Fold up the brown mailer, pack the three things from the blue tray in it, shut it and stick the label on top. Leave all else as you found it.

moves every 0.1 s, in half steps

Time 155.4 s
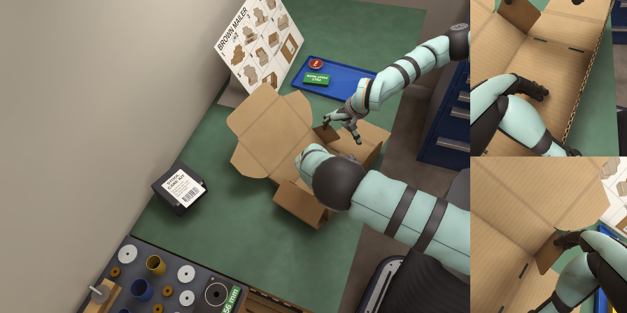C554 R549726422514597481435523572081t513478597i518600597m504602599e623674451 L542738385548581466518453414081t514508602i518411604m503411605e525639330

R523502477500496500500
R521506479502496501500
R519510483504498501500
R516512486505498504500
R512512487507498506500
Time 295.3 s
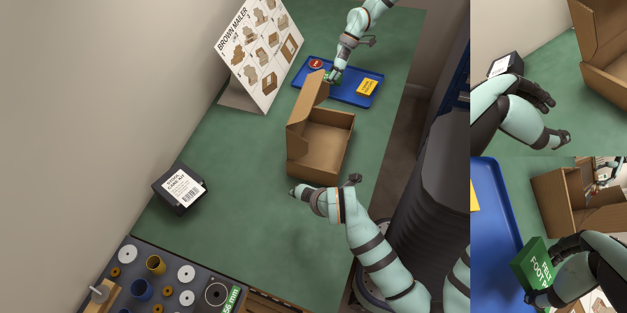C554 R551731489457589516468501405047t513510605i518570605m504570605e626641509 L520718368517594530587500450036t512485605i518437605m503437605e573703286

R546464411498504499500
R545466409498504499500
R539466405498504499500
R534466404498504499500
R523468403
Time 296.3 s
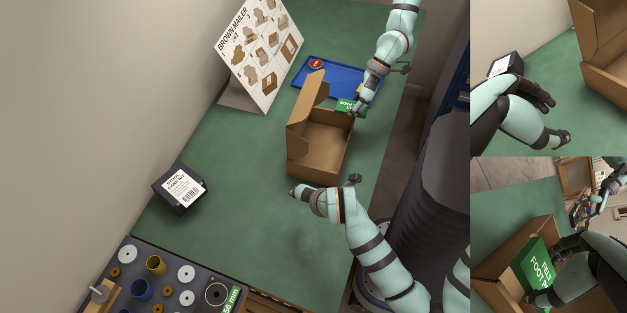C554 R557715438459589518462501407047t513510605i518569605m504570605e612624500 L520718368517594530587500450036t512485605i518437605m503437605e573703286

R429514457
R420536488
R431540508
R450534515
R474518511
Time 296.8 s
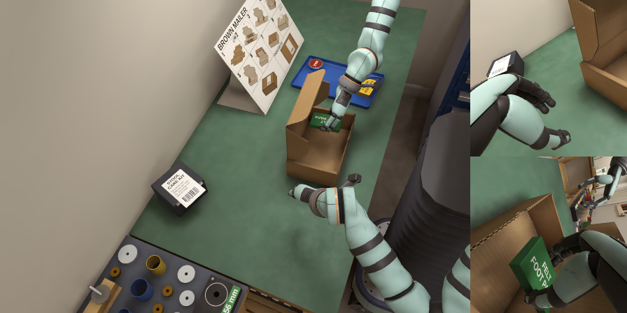C554 R539724436459589517463501407047t513510605i518569605m504570605e598632491 L519718368517594530587500450036t512485605i518437605m503437605e573703286

hold
R502498501499500502500
hold
hold
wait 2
R503498503
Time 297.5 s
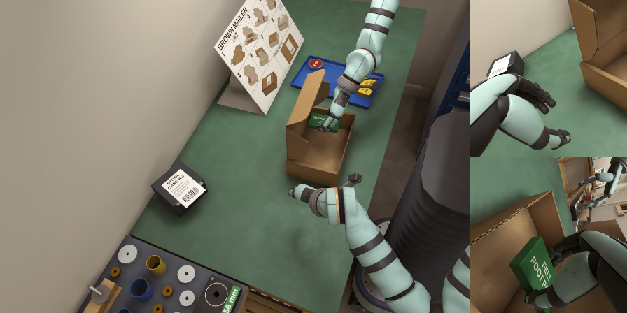C554 R539724436458589517463500407047t513510605i518569605m504570605e597633491 L519718368517594530587500450036t512485605i518437605m503437605e573703286

hold
hold
hold
R502528501
R501560502
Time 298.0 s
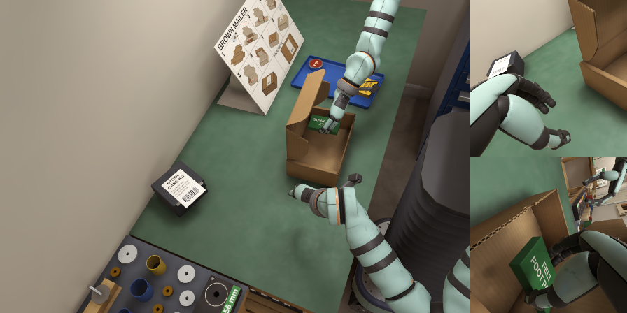C554 R539729436458589517463500407047t513510605i518569605m504570605e597636492 L520718367517594530587500450036t512485605i518437605m503437605e573703286

R501570502
R504564501
R504548499
R502532499
R502516499
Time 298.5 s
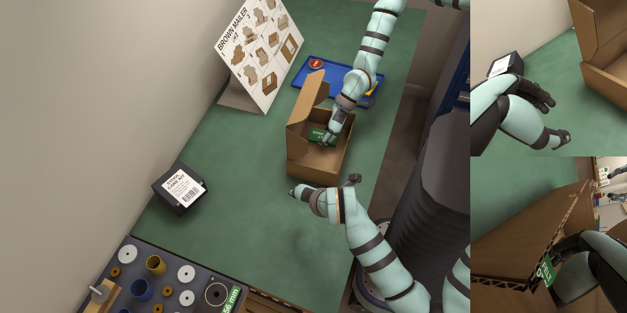C554 R539744436458589517463500407047t513510605i518569605m504570605e598652492 L520718368517594530587500450036t512485605i518437605m503437605e573703286

hold
hold
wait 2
Rt501509499i499495500m500496500
Rt500503500i500498500m500499500
R504496499t500499500i500501500m500501500
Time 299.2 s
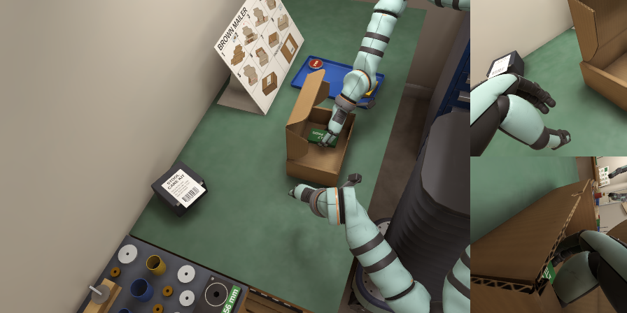C554 R539744436458589517463500407048t513509605i518570605m504570605e598652492 L520718368517594530587500450036t512485605i518437605m503437605e573703286

Rt500499500i500501500m500501500
R502496501t500498500i500502500m500502500
Rt500498500i500502500m500503500
Rt500494500i500505500m500506500
Rt500489500i500510500m500510500
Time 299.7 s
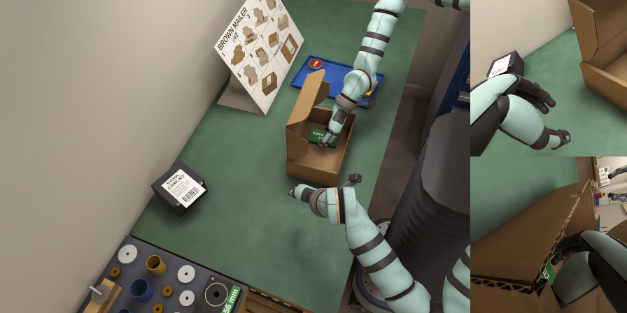C554 R539743436458589517463500407055t513506605i518573605m503574605e598652492 L520718368517594530587500450036t512485605i518437605m503437605e573703286

Rt500485499i500512500m500514500
Rt500487499i500510500m500512500
Ri500506499
Ri500504499
R502496501
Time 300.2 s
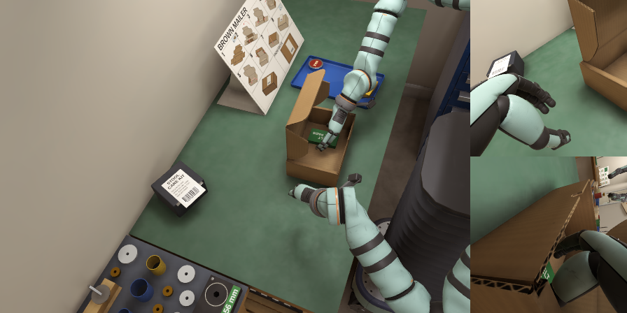C554 R539743436458589517463500407081t513490603i518589604m503589606e598652492 L520718368517594530587500450036t512485605i518437605m503437605e573703286

R502486501
R502472499
R502450499
R504430501
R509426507
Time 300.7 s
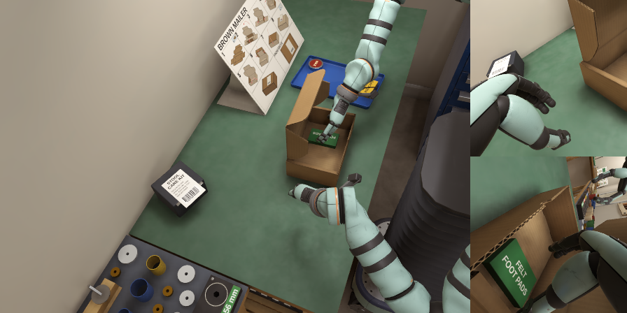C554 R539733437458589517463500407081t513490603i518589604m503589606e598642493 L519718368517594530587500450036t512485605i518437605m503437605e573703286

R517434513
R537454529
R556472545
R569480557
R576482561
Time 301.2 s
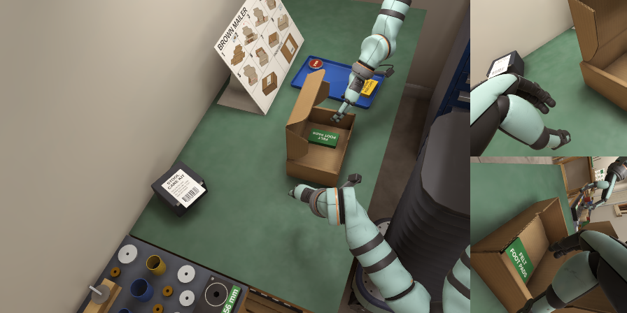C554 R553721448458589517463500407081t513490603i518589604m503589606e611631501 L519718368517594530587500450036t512485605i518437605m503437605e573703286

R578482564497502495500
R575486567496506491500
R562506567492508483500
R551528569486512475500
R544546571485514471500
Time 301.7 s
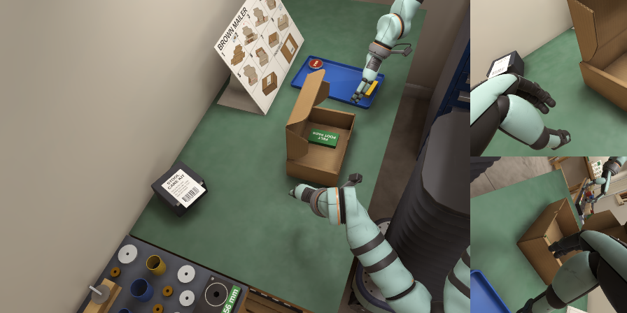C554 R570724467472595512455498410081t513490603i518589604m503589606e630626508 L520718368517594530587500450036t512485605i518437605m503437605e573703286

R542552572485514471500
R543550575485514471500e505518505
R543542575487512473500e503520505
R540528565490512478500e503514503
R529516552492510483500e505514504
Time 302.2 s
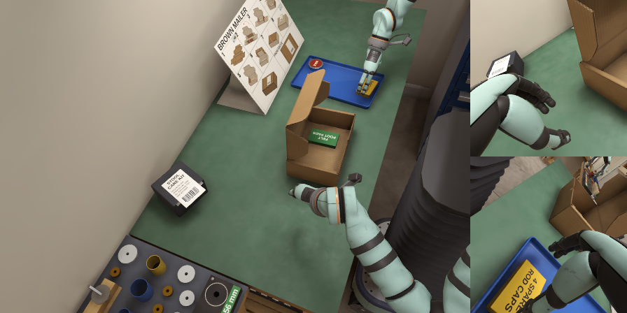C554 R582736486497600501445499417081t513490603i518589604m503589606e632630509 L520718368517594530587500450036t512485605i518437605m503437605e573703286

R515506529496504491500e501510502
R504498507e496500499
R501496498501500498500e498500499
R501498498e502502501
hold
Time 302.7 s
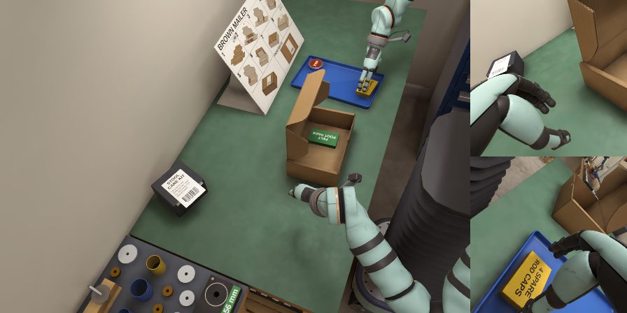C554 R582736489500600500444500417081t513490603i518589604m503589606e632631510 L520718368517594530587500450036t512485605i518437605m503437605e573703286

R501500498
R501516496
R499530496e497534503 Le499502502
R499532498
R501528498
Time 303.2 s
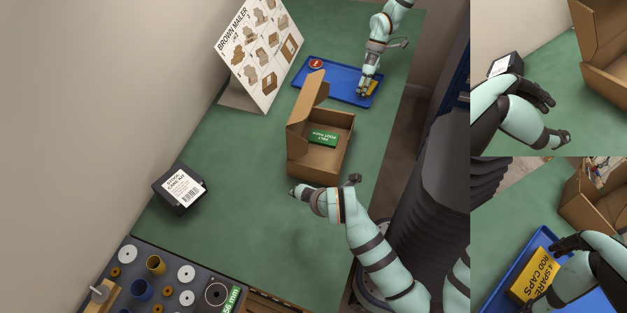C554 R582743488501600500444500417081t513490603i518589604m503589606e631637510 L520718368517594530587500450036t512485605i518437605m503437605e573703286

R502516499
R502502499
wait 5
R501496498
hold
hold
Rt500507501i500497501m500498500
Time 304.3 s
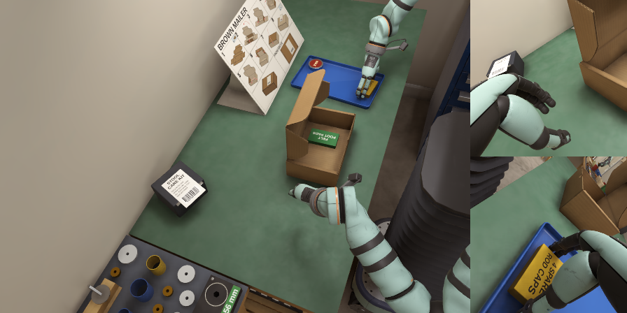C554 R582744488500600500444500417081t513490603i518589604m503589606e631639510 L520718368517594530587500450036t512485605i518437605m503437605e573703286

Rt500509501i500495501m500495499
Rt500508501m500496500
Rt500506500i500494500m500495500
Rt500501500i500498500m500495500
Ri499500500m500495500
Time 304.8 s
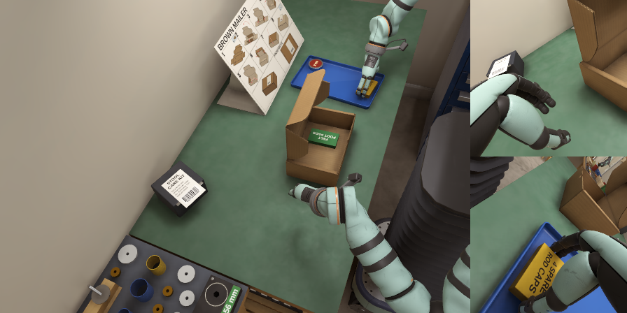C554 R582744488500600500444500417073t513498604i518583605m503583605e631639510 L520718368517594530587500450036t512485605i518437605m503437605e573703286

Rt500504501i500497501m500500501
Rt500510501i500494501m500499500
Rt500514501i500492501m500498500
Rt500514501i500491501m500496500
R501494496
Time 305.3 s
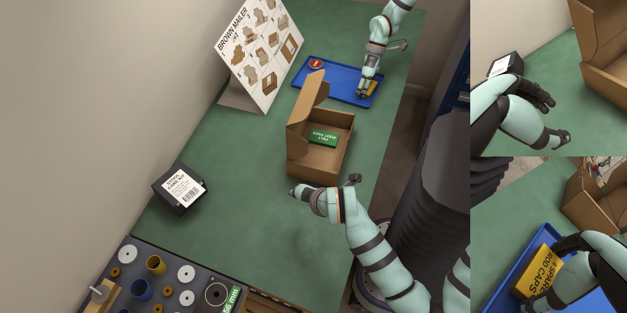C554 R582744488500600500444500417070t513500605i518582605m503583605e631639510 L520718368517594530587500450036t512485605i518437605m503437605e573703286

R500470492500504500500
R494448484500508500500
R484448460500516500500
R474456437500526500500
R467458424500532500500
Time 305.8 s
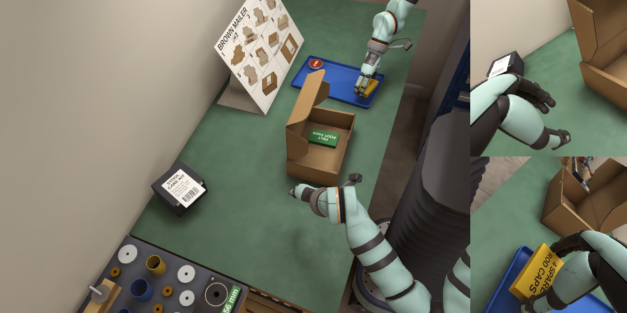C554 R578733478500600500432501427070t513500605i518582605m503583605e631630509 L520718368517594530587500450036t512485605i518437605m503437605e573703286

R462454423499534502500
R460448422499536502500
R459444424500536500500
R460444428500536500500
R459444430499536502500
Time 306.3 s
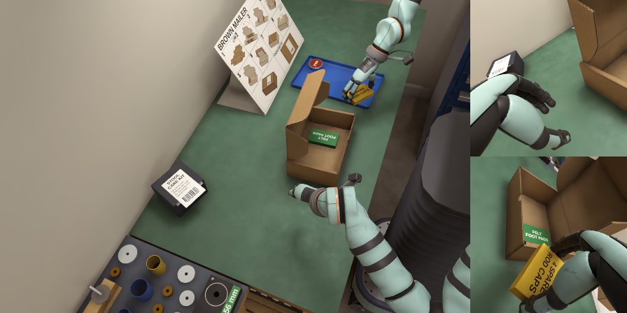C554 R566719457500600500411500455070t512500605i518582605m503583605e622621504 L520718368517594530587500450036t512485605i518437605m503437605e573703286

R458442430499536502500
R456444429500536500500
R452456426500536500500e424476445
R451470424499536502500t502512500i499492501e417484435
R449492423499536502500
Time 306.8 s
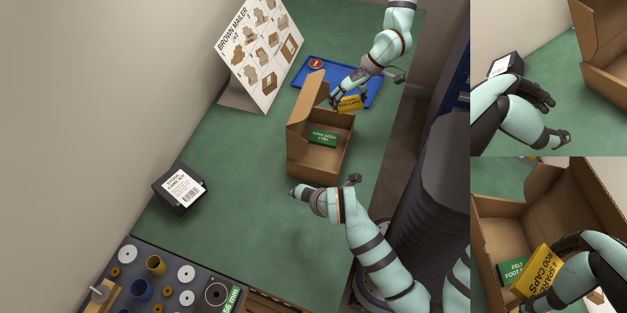C554 R553709436500600500401500489070t513500605i518582605m503583605e603614490 L520718368517594530587500450036t512485605i518437605m503437605e573703286

R447516425499536502500
R445534430499536502500
R443542436499536502500e422548409
R442544440500538500500e433544406
R442542442499536502500
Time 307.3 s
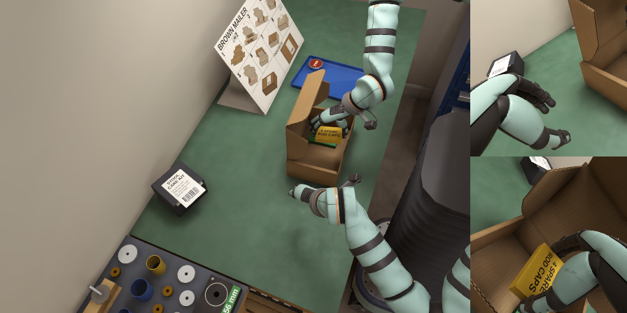C554 R537719417501600500403501524070t514500604i517582605m503583605e581624466 L519718367517594530587500450036t512485605i518437605m503437605e573703286

R447534452501530502500t499512501
R458524465499522502500
R478512483499512502500
hold
hold
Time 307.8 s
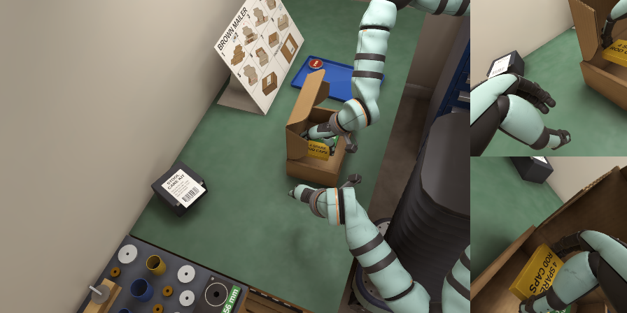C554 R530724410500600500407500538070t513500605i517582605m503583605e576632453 L519718367517594530587500450036t512485605i518437605m503437605e573703286

hold
hold
hold
R501496502
hold
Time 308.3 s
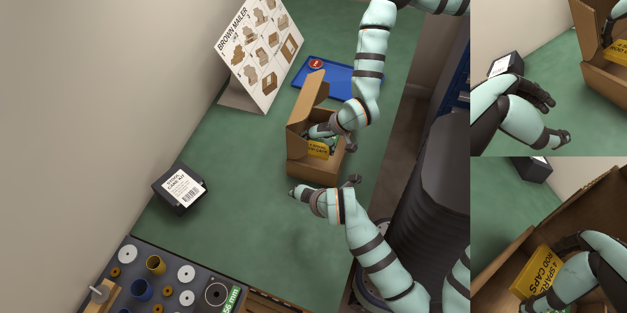C554 R530724410500600500407500537070t513500605i517582605m503583605e576632454 L519718367517594530587500450036t512485605i518437605m503437605e573703286

hold
R503522503
R503548505
R503554503
R502552501e500564506
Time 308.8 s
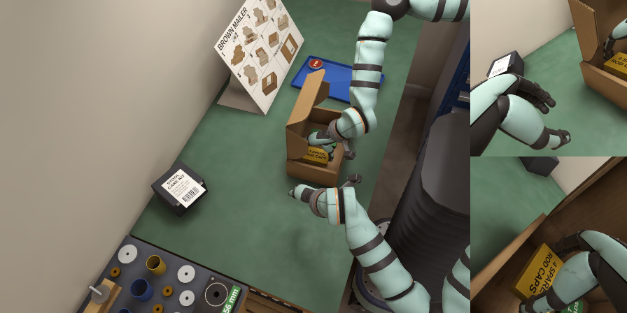C554 R530734411500600500407500537070t513500605i517582605m503583605e575640453 L519718367517594530587500450036t512485605i518437605m503437605e573703286

R504548501e506574516
R504542501e508566515
R504532501e507546506
R504520499
R502508501
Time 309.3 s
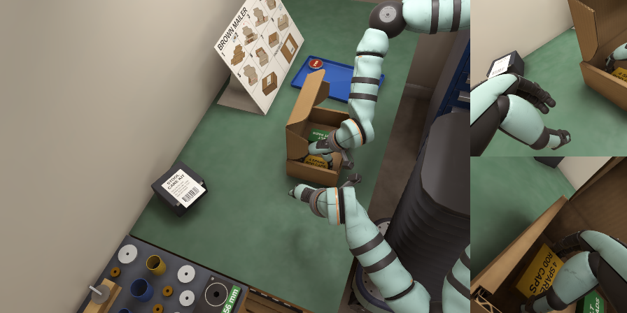C554 R530744411500600500407500537070t513500605i517582605m503583605e576654456 L519718367517594530587500450036t512485605i518437605m503437605e573703286

hold
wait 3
Rt501509501i500494501m500497500
Rt500503500i500498500m500499500
Rt500499500i500501500m500501500
Rt500499500i500501500m500502500
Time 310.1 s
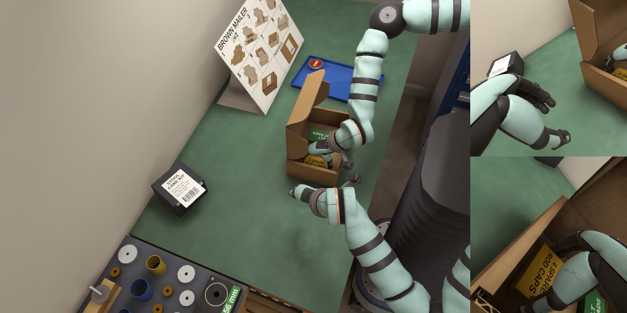C554 R530744411500600500407500537072t513498604i518583605m503583605e576654456 L519718367517594530587500450036t512485605i518437605m503437605e573703286

Rt500499500i500502500m500502500
Rt500498500i500502500m500503500
Rt500494500i500504500m500505500
Ri500502500m500503500
Rm500501500
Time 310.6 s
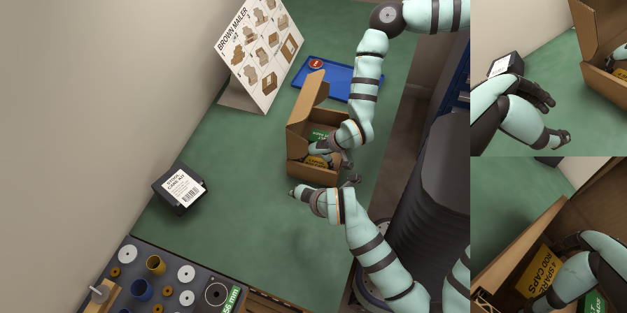C554 R530744411500600500407500537081t513492604i518588605m503588605e576654456 L519718367517594530587500450036t512485605i518437605m503437605e573703286

Rm500499500
R504494501
R504484501
R502472501
R502448501
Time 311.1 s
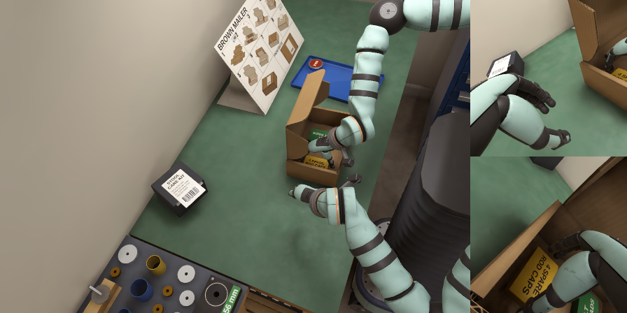C554 R530740411500600500407500537081t513491604i518587605m503587605e576652456 L519718367517594530587500450036t512485605i518437605m503437605e573703286

R504426501
R509420505e502436515
R518426511e506438516
R538442527
R558456544
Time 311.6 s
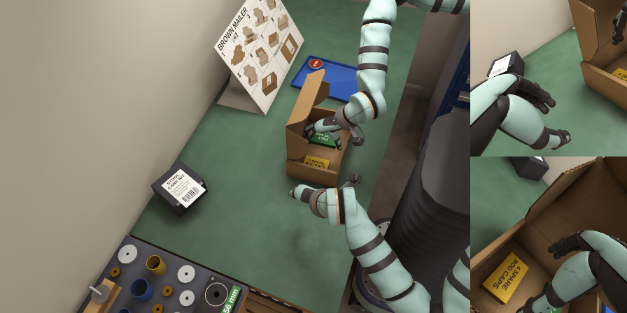C554 R535722415500600500407500537081t513491604i518587605m503587605e578636463 L519718367517594530587500450036t512485605i518437605m503437605e573703286

R570464555
R576470563
R576474569502494499500
R575480573507484498500e556470572
R567490577509478498500e563478570
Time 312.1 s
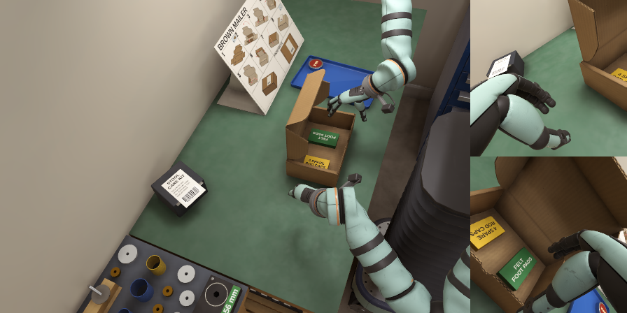C554 R555715434499600503404499529081t513491604i518587605m503587605e590627482 L519718367517594530587500450036t512485605i518437605m503437605e573703286

R560502583509474498500e574488575
R543518591509472498500
R525526594511474499500
R512530597511474499500
R501524598511472499500
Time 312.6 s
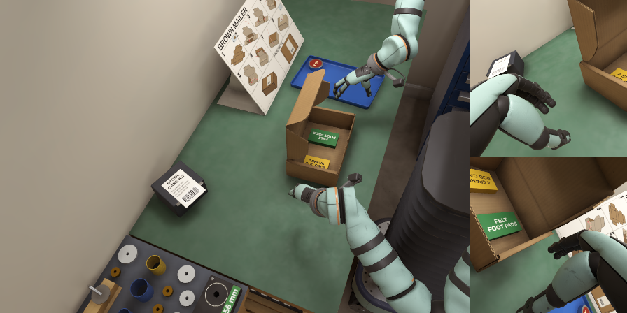C554 R562721460498599512400498504081t513491604i518587605m503587605e611627500 L520718368517594530587500450036t512485605i518437605m503437605e573703286

R495516598511472499500e571502535
R493510600508474500500e565504527
R489508599508474500500e551502519
R485506598510474501500
R481512596510472501500
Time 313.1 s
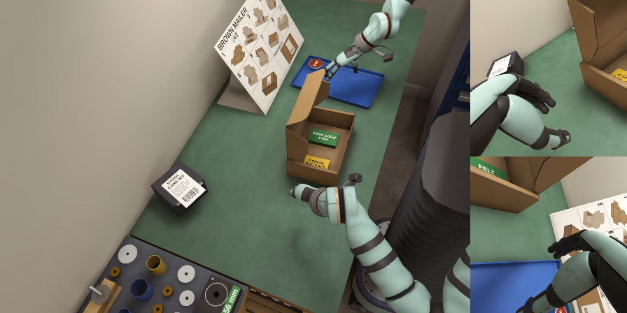C554 R558725488494598520403499477081t513491604i518587605m503587605e627627507 L520718368517594530587500450036t512485605i518437605m503437605e573703286

R477518595509474498500
R469520593506482500500
R466522590504490501500
R463526587502496501500
R462528583
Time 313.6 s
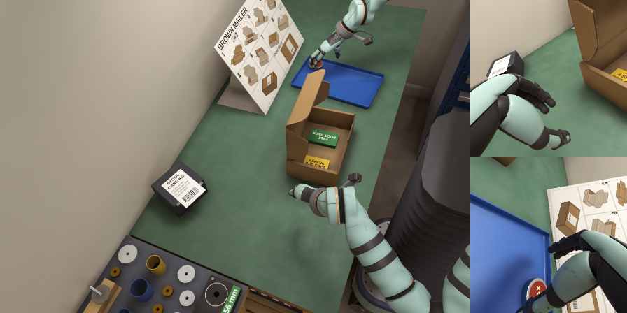C554 R549731512492597522406500465081t513491604i518587605m503587605e622633507 L520718368517594530587500450036t512485605i518437605m503437605e573703286

R466524567
R471518550
R484510527
hold
hold
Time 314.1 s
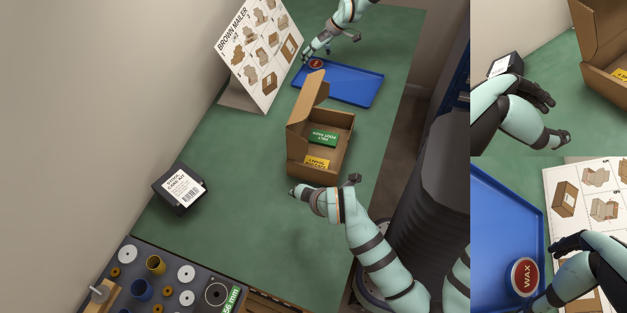C554 R543736524492597522406500465081t513491604i518587605m503587605e616642505 L519718368517594530587500450036t512485605i518437605m503437605e573703286

hold
hold
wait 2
R499496496
hold
hold
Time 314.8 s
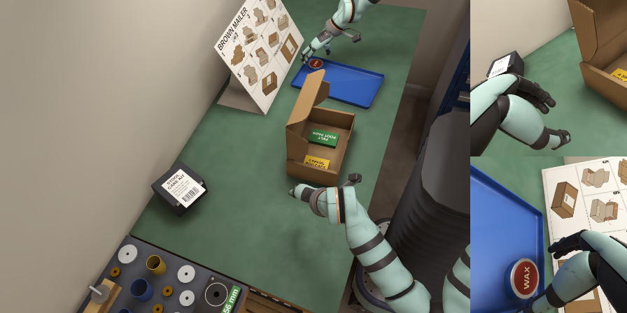C554 R542736523492597523406500465081t513491604i518587605m503587605e616642505 L520718368517594530587500450036t512485605i518437605m503437605e573703286

hold
R502502499t500507501i500493501m500495500
R502506499i500488501m500489500
R501506498t500506500i500495500m500489500
R501506498t500504500i500498500m500495500
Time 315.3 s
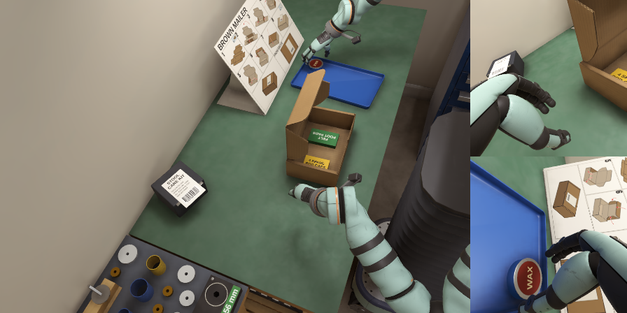C554 R542738523492597523406500465067t513499605i518578606m503577605e615643505 L520718368517594530587500450036t512485605i518437605m503437605e573703286

R502506499t500504500i500498500m500497500
R502506499t500501500i500500499m500499500
R502510499t500505501i500497500m500498500
R501514498t500502500i500499500m500499500
R501518498t500504500i500498500m500499500
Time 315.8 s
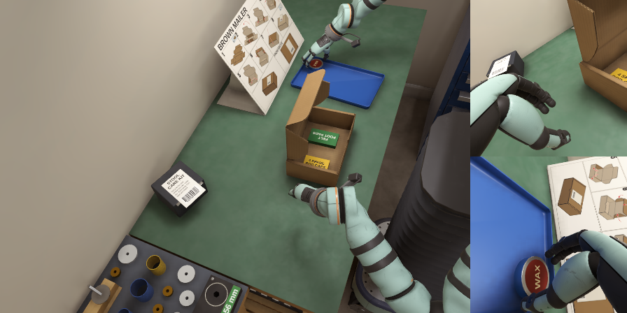C554 R542741523492597523406500465060t513503605i518576606m503575605e615646504 L520718368517594530587500450036t512485605i518437605m503437605e573703286

R502520499t500499500m500501500
R504512499t500501500i500499500m500499500
Rt500499500i500501500m500501500
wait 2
Rt500503500i500496500m500495500
Rm500495500
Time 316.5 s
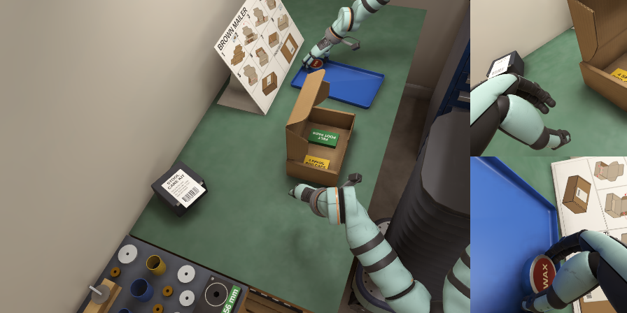C554 R543744523492597523406500465059t513504605i518575605m503575606e615649504 L520718368517594530587500450036t512485605i518437605m503437605e573703286

Ri500495500m500495500
Rt500503500i500495500m500495500
Ri500495500m500495500
Rt500503500i500495500m500495500
Rt500500499i500499500m500499500
Rt500505500i500498500
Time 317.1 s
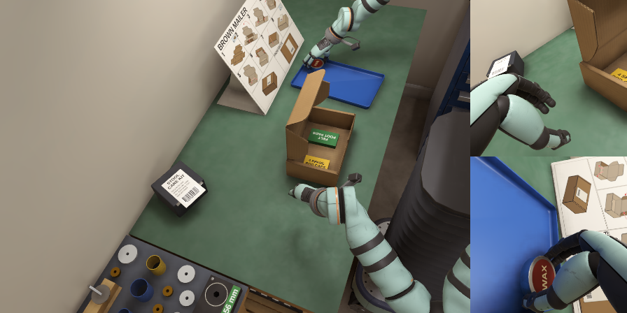C554 R543744523492597523406500465050t513505604i518568605m503568606e615649504 L520718368517594530587500450036t512485605i518437605m503437605e573703286

Rt500511500i500496500m500498499
Rt500512500i500495500m500497499
R502482494t500511499i500492499m500495499
R503458488500498500500m500494499
R510448472500496500500
R522458444500494500500t500511499
